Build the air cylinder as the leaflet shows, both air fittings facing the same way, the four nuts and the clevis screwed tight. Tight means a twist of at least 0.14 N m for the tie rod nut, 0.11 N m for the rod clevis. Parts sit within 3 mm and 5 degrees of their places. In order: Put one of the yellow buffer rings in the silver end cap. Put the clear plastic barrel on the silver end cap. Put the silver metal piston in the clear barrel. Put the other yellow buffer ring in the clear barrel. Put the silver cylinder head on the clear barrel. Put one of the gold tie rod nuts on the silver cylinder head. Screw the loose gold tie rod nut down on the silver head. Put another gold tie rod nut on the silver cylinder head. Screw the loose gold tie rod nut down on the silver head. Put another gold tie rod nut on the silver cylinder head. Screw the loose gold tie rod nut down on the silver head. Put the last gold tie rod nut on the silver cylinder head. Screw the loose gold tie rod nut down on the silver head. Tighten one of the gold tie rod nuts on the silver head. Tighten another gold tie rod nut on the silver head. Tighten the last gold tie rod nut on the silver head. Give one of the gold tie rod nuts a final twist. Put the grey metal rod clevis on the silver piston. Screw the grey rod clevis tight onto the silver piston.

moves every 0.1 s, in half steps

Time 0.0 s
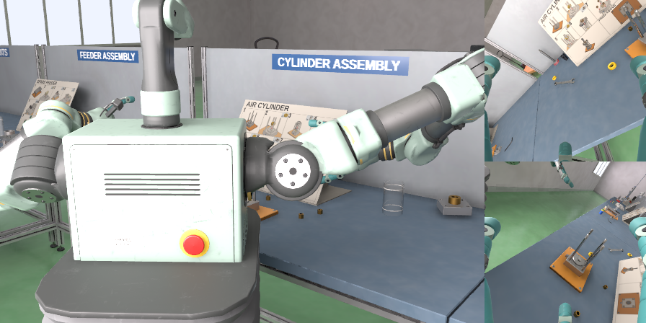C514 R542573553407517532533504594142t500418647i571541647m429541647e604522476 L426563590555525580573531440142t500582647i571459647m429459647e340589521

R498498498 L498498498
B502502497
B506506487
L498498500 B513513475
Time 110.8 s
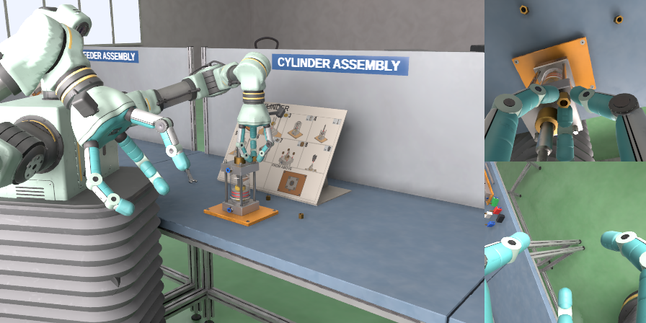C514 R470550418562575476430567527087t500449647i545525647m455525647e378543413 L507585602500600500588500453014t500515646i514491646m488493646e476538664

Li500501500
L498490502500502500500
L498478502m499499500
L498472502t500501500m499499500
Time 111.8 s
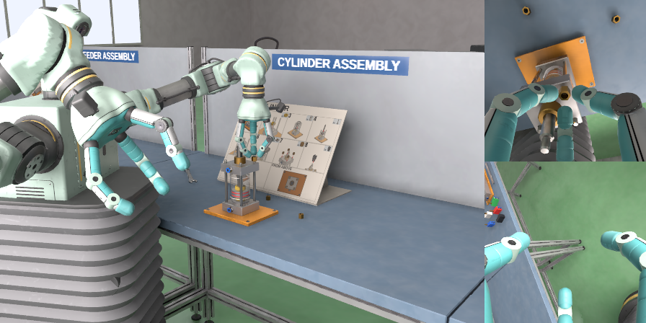C514 R470550418562575476430567527087t500449647i545525647m455525647e378543413 L507582602500600500588500452018t500517646i515491646m485491646e476536664

L498498502502424500500
L498498502500388500500i496503500m504503500
L498498502500380500500t500498499i497502499m503502499
L498498502500410500500t500492496i489507494m511507494
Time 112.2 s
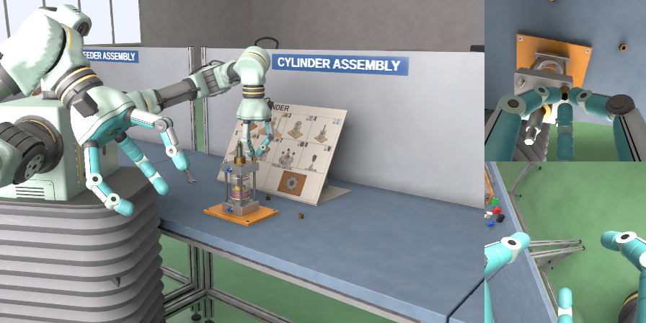C514 R470550418562575476430567527087t500449647i545525647m455525647e378543413 L507582602500600500600500506009t500512646i511494646m489494646e477538664

Lt500497499i495503498m504503498
Lt500491496i488507493m512507493
Lt500490495i488507492m512507492
Lt500502501i501499501m499499501
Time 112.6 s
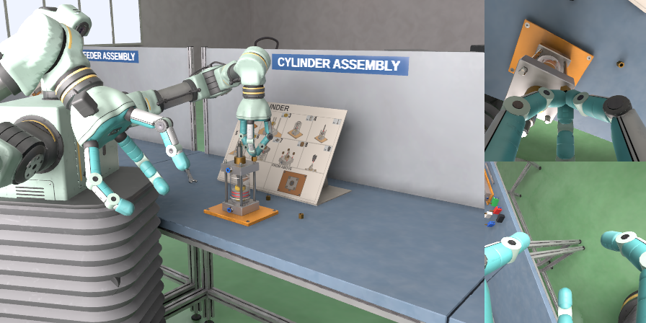C514 R470550418562575476430567527087t500449647i545525647m455525647e378543413 L507582602500600500596500527000t500507644i506497644m494497644e477539664

L498498502500492500500t500504502i504497503m496497503
L498498502500452500500
L498500502500422500500
L498512502500470500500
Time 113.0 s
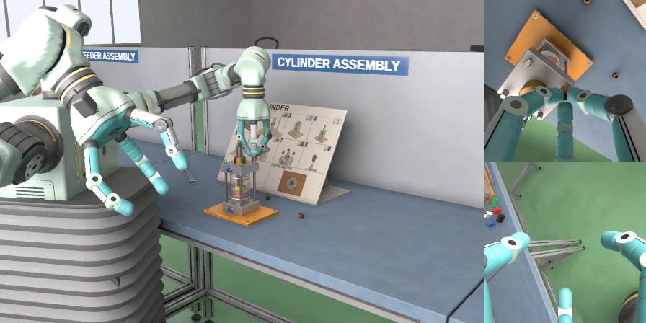C514 R470550418562575476431567527087t500449647i545525647m455525647e378543413 L507582602500600500585500553006t500511646i510494647m490494647e478540663

L500520502500550500500
L498518502500614500500
L498514502500636500500
L498508502498642500500t500498500i498502499
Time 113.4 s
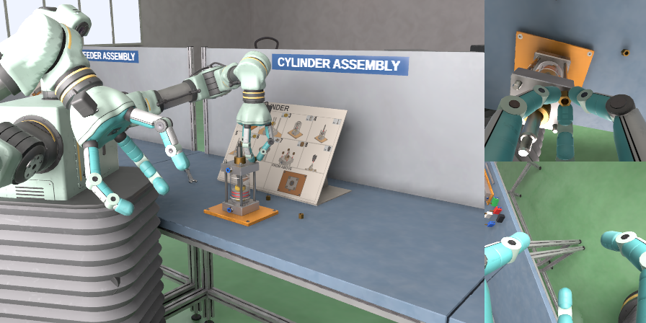C514 R470550418562575476431567527087t500449647i545525647m455525647e378543413 L507585602500600501600500493011t500513647i512492648m489494647e477540664

L498500502498636500500m502501499
L498494502500594500500t500497499i497503498
L498488502500540500500m503502499
L498480502500466500500t500496499i497504498
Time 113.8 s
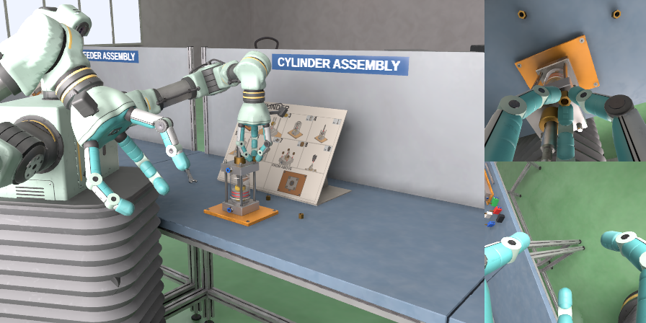C514 R470550418562575476430567527087t500449647i545525647m455525647e378543413 L507584602500600500584501446010t500513647i511493647m488494648e476537664

L498476502500408498500t500496498i496504498m504502498
L498480502500372498500
L498492500500360500500
L500498502500358500500t500501500i500499500m500499500
